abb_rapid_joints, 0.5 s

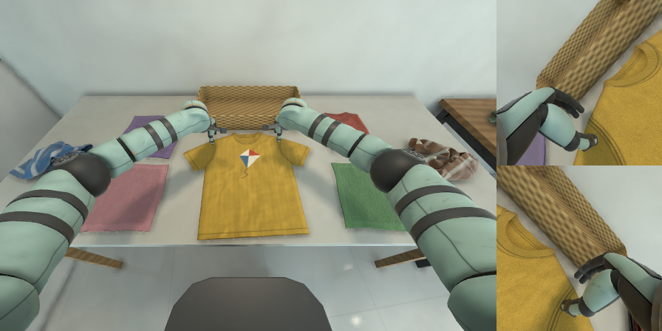R joints 72 30 -60 60 60 -69 70, 684 -119 47, 0 0 -100, 100 0 0, 40, tips 13 13 104, 18 65 105, 4 66 105. L joints 70 35 -59 68 60 -70 71, 670 139 50, 0 0 -100, -100 1 0, 40, tips 13 -13 104, 18 -65 105, 4 -65 105. Torso joints 223. Base. Head 0 45. Camera 153 0 558, 60 0 -80, 0 -100 0
T_ROB_R: MoveAbsJ [72.4,29.9,-60.2,60.1,59.9,-68.6,70.0], vmax, fine, tool0;
T_ROB_R: g_MoveTo 39.7;
T_ROB_R: Set_thumb [12.7,13.1,104.4];
T_ROB_R: Set_index [17.7,65.3,105.2];
T_ROB_R: Set_middle [3.6,65.5,105.1];
T_ROB_L: MoveAbsJ [69.6,35.0,-59.3,68.1,59.9,-70.5,71.4], vmax, fine, tool0;
T_ROB_L: g_MoveTo 39.7;
T_ROB_L: Set_thumb [12.7,-13.1,104.5];
T_ROB_L: Set_index [17.7,-65.3,105.2];
T_ROB_L: Set_middle [3.6,-65.4,105.0];
Set_torso [223.2];
Set_base [0.0,0.0,0.0];
Set_head [-0.1,44.7];

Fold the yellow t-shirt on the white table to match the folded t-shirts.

T_ROB_R: MoveAbsJ [72.0,29.2,-60.4,58.9,59.1,-67.4,69.4], vmax, fine, tool0;
T_ROB_R: g_MoveTo 39.8;
T_ROB_R: Set_thumb [12.3,13.2,104.5];
T_ROB_R: Set_index [17.6,65.5,105.4];
T_ROB_R: Set_middle [3.5,65.0,104.8];
T_ROB_L: MoveAbsJ [69.2,34.6,-59.5,67.4,59.2,-69.6,71.1], vmax, fine, tool0;
T_ROB_L: Set_thumb [12.3,-13.2,104.5];
T_ROB_L: Set_index [17.6,-65.5,105.4];
T_ROB_L: Set_middle [3.6,-64.9,104.8];
Set_base [0.1,0.0,0.0];
Set_head [0.1,44.6];
